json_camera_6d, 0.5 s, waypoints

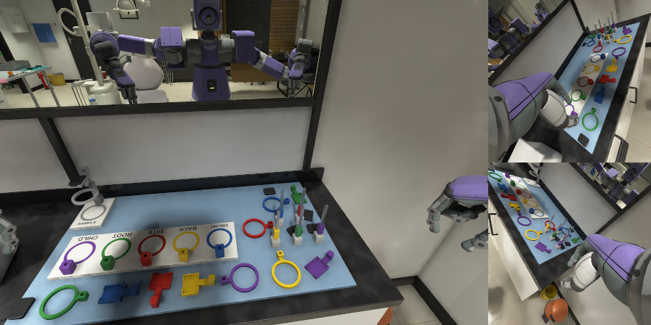R 351 122 379, 0 85 53, -59 -43 68, 17, tips 15 24 124, 15 69 125, 6 44 74, -10 40 66. L -389 145 341, 0 84 54, -49 47 -74, 17, tips 15 -24 124, 15 -69 126, 6 -44 74, -10 -41 66. Base. Head -4 32. Camera 521, 0 -84 -54
{"right": {"position": [0.351, 0.122, 0.379], "rotation": [-0.807, 0.314, -0.501, -0.591, -0.432, 0.681], "gripper": 0.017, "thumb": [0.015, 0.024, 0.124], "index": [0.015, 0.069, 0.125], "middle": [0.006, 0.044, 0.074], "ring": [-0.010, 0.040, 0.066]}, "left": {"position": [-0.389, 0.145, 0.341], "rotation": [0.872, 0.268, -0.411, -0.490, 0.468, -0.735], "gripper": 0.017, "thumb": [0.015, -0.024, 0.124], "index": [0.015, -0.069, 0.126], "middle": [0.006, -0.044, 0.074], "ring": [-0.010, -0.041, 0.066]}, "base": [0.000, 0.000, 0.000], "head": [-0.063, 0.567]}

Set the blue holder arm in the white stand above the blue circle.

{"right": {"position": [0.351, 0.122, 0.379], "rotation": [-0.812, 0.311, -0.494, -0.584, -0.437, 0.684], "gripper": 0.016, "thumb": [0.015, 0.025, 0.125], "index": [0.015, 0.070, 0.126], "middle": [0.006, 0.043, 0.074], "ring": [-0.010, 0.040, 0.067]}, "left": {"position": [-0.389, 0.145, 0.341], "rotation": [0.879, 0.260, -0.399, -0.476, 0.470, -0.743], "gripper": 0.017, "thumb": [0.015, -0.024, 0.124], "index": [0.015, -0.069, 0.125], "middle": [0.006, -0.043, 0.074], "ring": [-0.010, -0.041, 0.066]}, "base": [0.037, -0.075, 0.041], "head": [-0.063, 0.567]}
